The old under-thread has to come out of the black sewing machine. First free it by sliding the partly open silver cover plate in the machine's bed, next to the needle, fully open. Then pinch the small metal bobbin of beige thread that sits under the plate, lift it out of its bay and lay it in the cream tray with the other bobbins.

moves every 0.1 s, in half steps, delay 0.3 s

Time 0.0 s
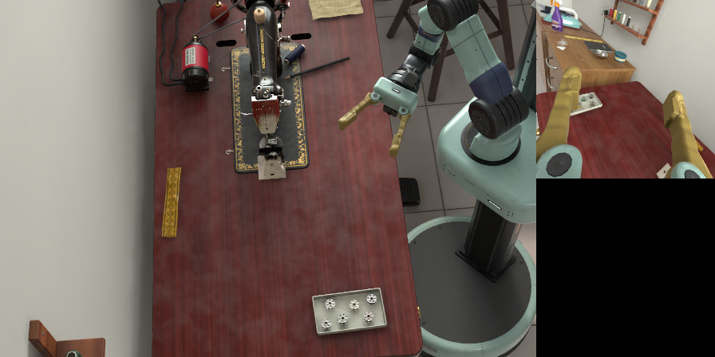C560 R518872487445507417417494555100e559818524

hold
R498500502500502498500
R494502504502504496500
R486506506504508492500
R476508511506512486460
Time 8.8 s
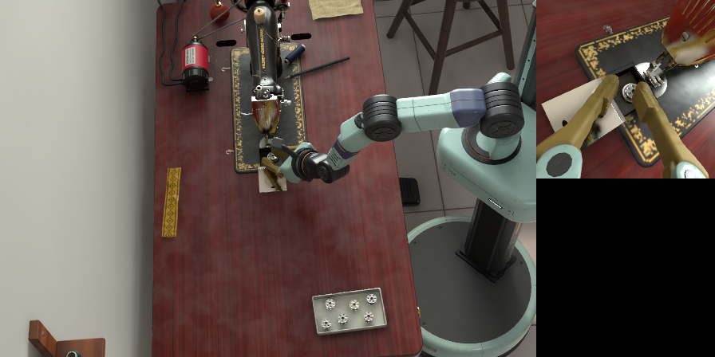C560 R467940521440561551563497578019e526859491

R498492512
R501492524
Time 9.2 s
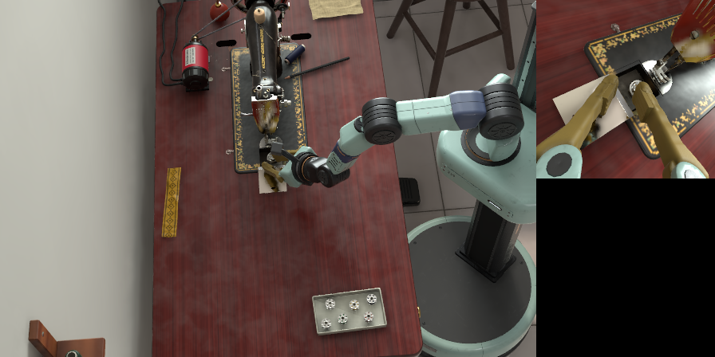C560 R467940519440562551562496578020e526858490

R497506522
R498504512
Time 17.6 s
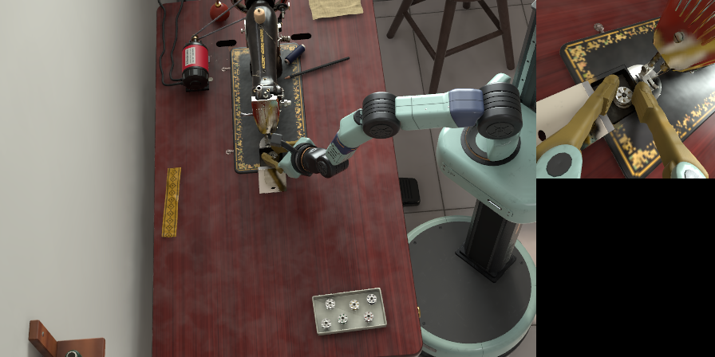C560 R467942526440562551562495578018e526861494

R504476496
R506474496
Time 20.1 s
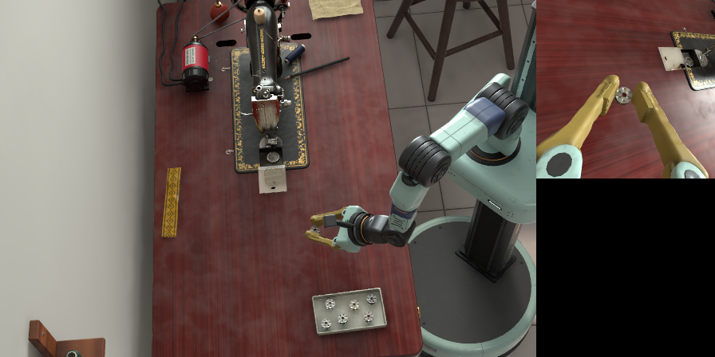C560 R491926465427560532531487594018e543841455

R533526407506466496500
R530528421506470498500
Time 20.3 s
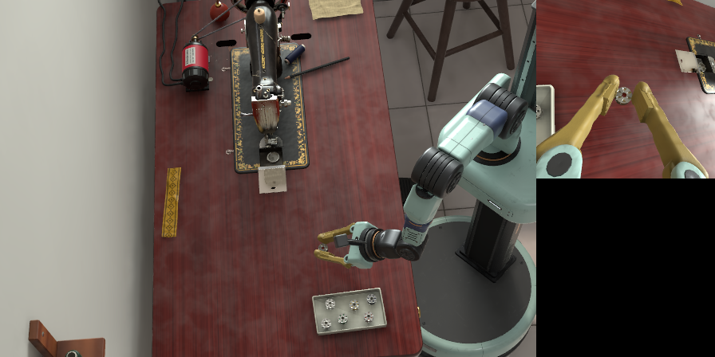C560 R495927454424559526521484597018e548843450

R520522443504476498500
R513514464502484498500
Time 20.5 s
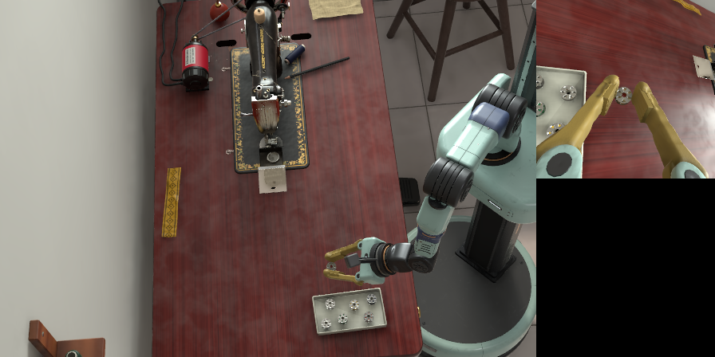C560 R499929444422560518509482598018e553845446

R505506482
hold
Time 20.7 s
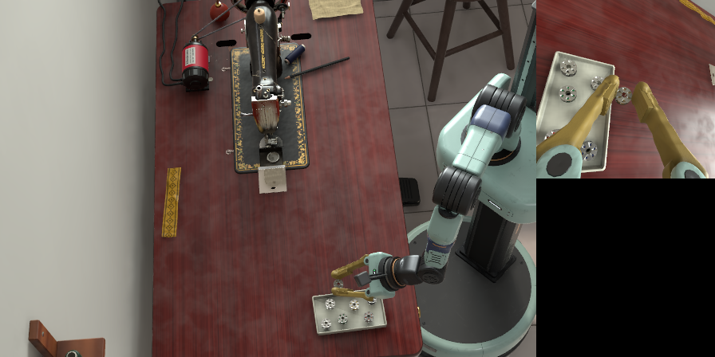C560 R502932436421560512499479598018e556848443

hold
hold
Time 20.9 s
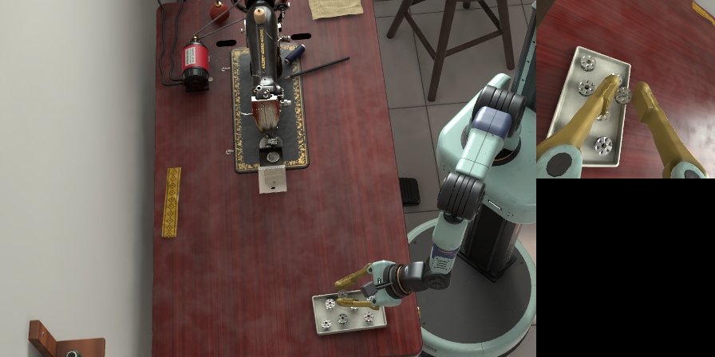C560 R504933432420560507493478597018e558849442

R498508502
R496516502
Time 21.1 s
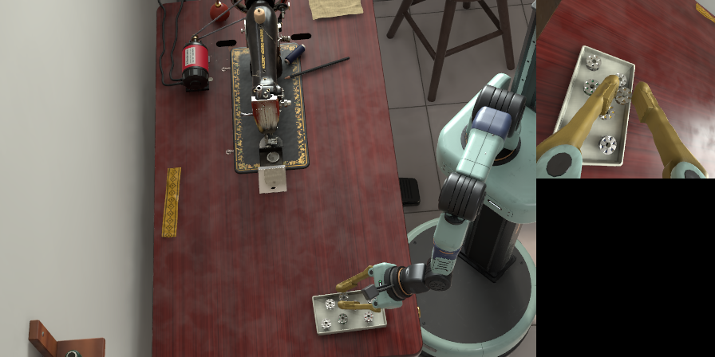C560 R504933431421560507492478597018e558850442

R498520502
R500518500
R500516500
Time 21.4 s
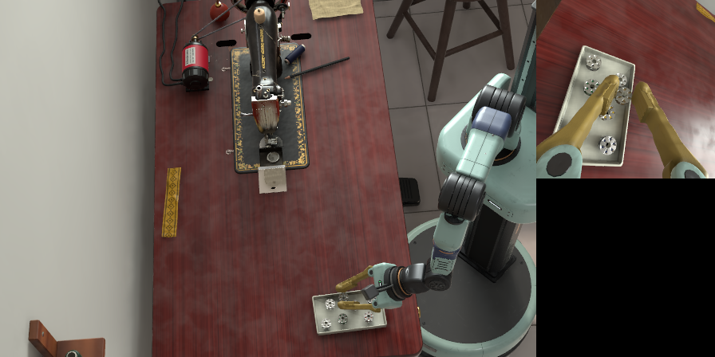C560 R504934431421560507492478597018e558850442

R500514500
hold
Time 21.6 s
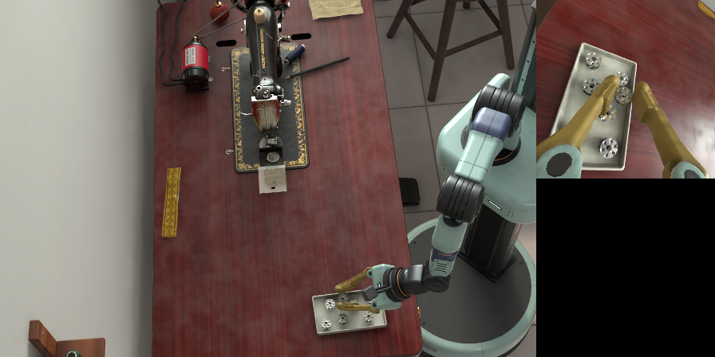C560 R503936431420560507492478597018e557852442

hold
R500502500500498500510
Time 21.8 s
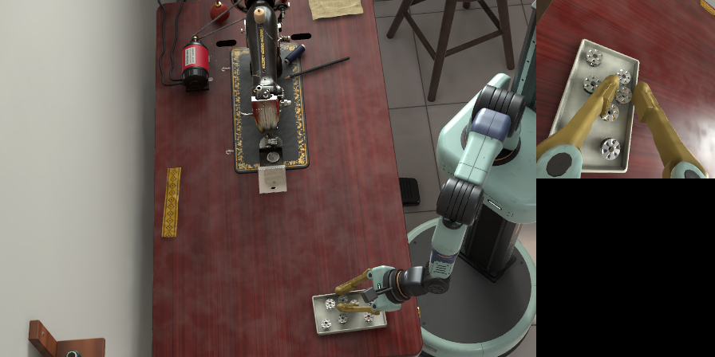C560 R503938431420560507492478597018e557854442

R500502500500498500505
hold
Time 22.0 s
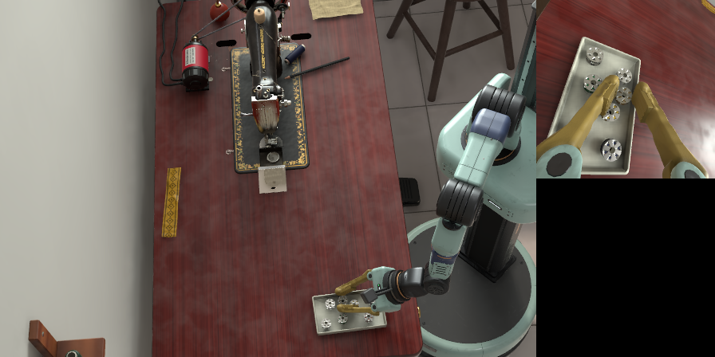C560 R503938431420560507492478597018e557855442

hold
hold
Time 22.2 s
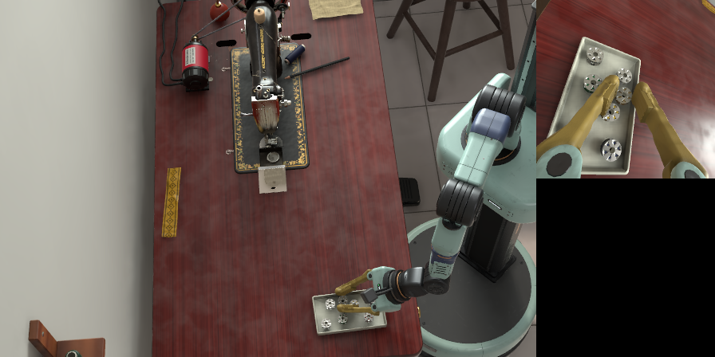C560 R503938431420560506491479597018e557855442

hold
R500498502
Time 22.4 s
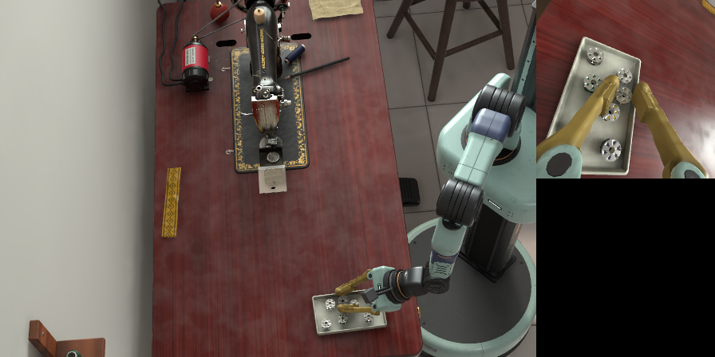C560 R503938431420560506491479597018e557855442

R500488502
R502476500
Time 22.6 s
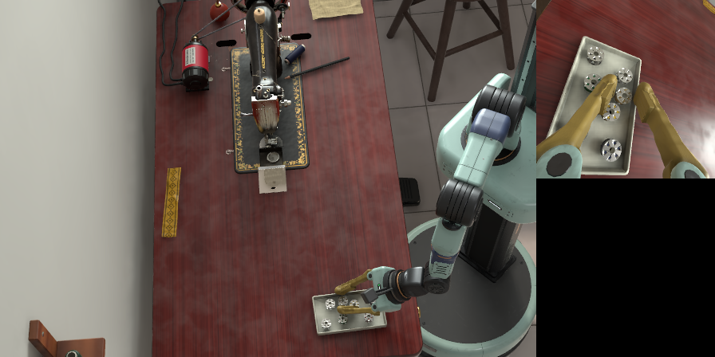C560 R503939431420560506491479597023e557855442

R512458498
R524444497500502500537
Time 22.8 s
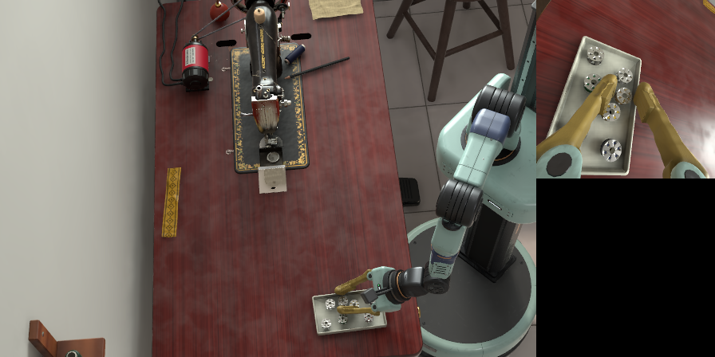C560 R503939431420560506491479597023e557855442

R538434497
R548434497
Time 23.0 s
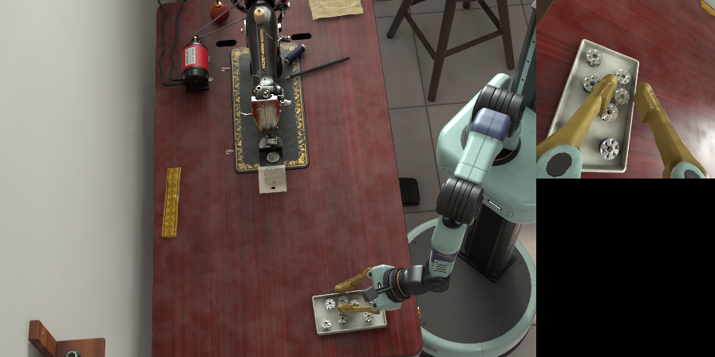C560 R504936431420560506491479597023e557852442

R540448497502500500500
R526466499
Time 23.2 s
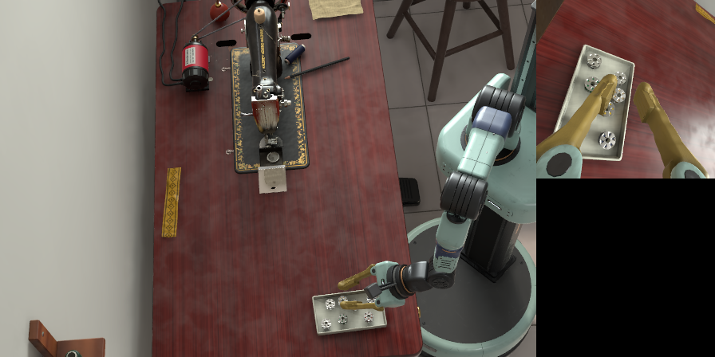C560 R506931431420560506491479597023e559847442

R512484500
hold
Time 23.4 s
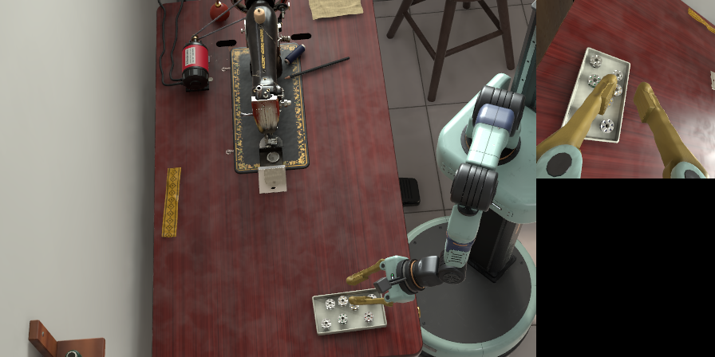C560 R511924430420560506491479597028e563840442

hold
hold
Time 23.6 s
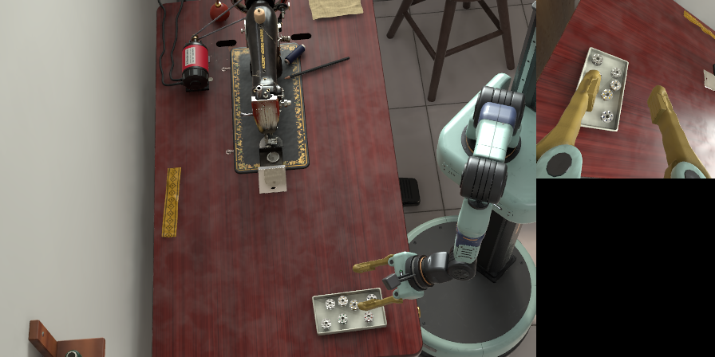C560 R514920430421560506491478597060e566836443

hold
hold
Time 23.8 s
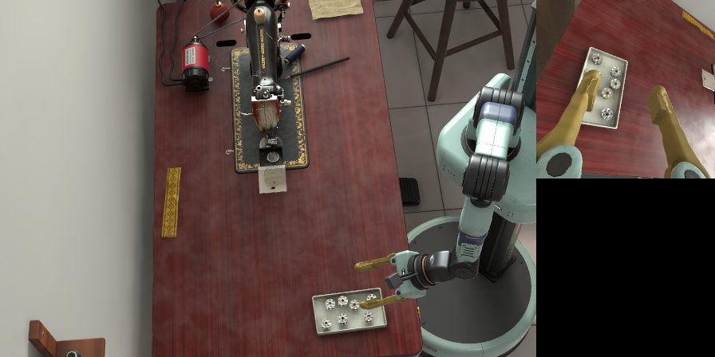C560 R514919430421560506491478597060e566836443

hold
hold
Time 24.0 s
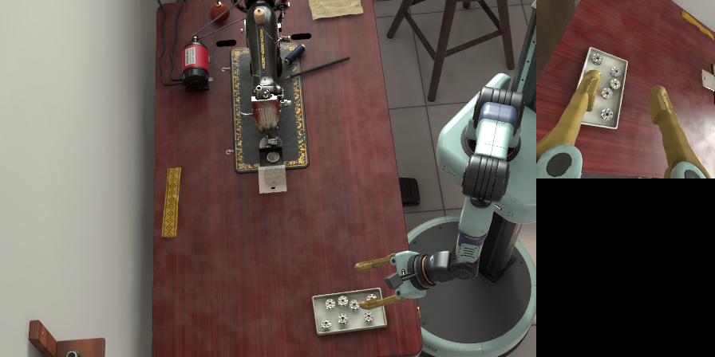C560 R514919430420560507491478597060e566836443

hold
hold
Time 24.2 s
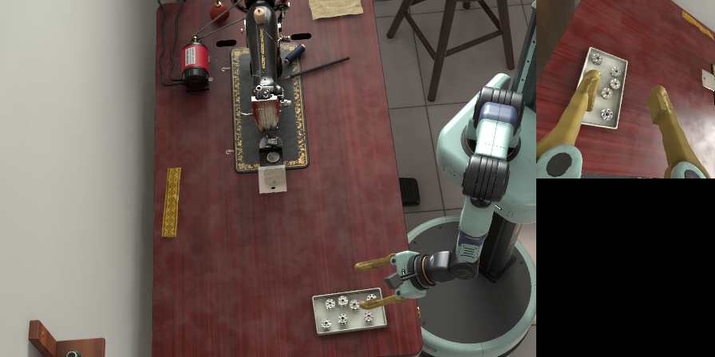C560 R514919430420560507491478597060e566836443

hold
hold
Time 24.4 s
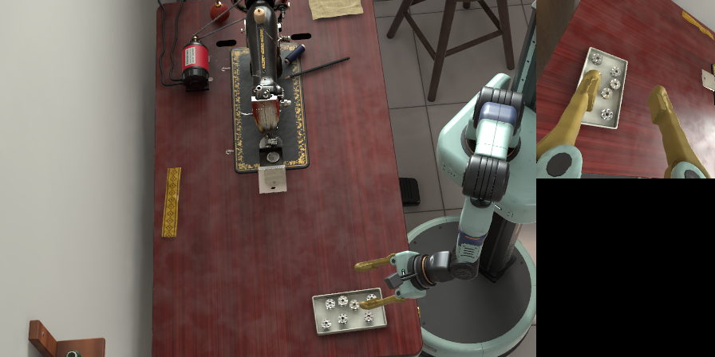C560 R514919430420560507491478597060e566836443

done
